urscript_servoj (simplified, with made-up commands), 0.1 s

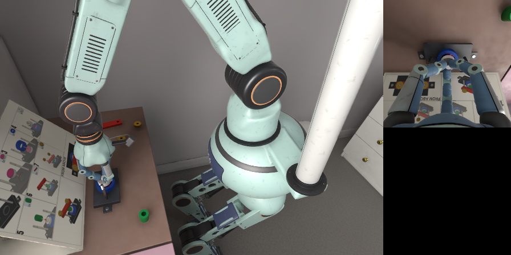R joints -5 21 122 -1 25 -58, 374 38 60, 0 1 -100, 44 90 1, 7, tips 0 -9 146, 11 7 146, -11 6 146. Torso joints 166. Base. Camera 247 471 610, -20 -72 -67, -97 22 5
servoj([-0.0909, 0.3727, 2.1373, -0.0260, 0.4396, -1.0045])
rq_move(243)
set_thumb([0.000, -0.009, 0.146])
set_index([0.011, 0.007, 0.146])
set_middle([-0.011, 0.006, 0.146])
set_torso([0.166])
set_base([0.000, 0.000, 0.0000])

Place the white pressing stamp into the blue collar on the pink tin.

servoj([-0.0907, 0.3873, 2.1371, -0.0272, 0.4250, -1.0034])
rq_move(255)
set_thumb([0.000, -0.001, 0.143])
set_index([0.001, 0.000, 0.140])
set_middle([0.000, 0.000, 0.140])
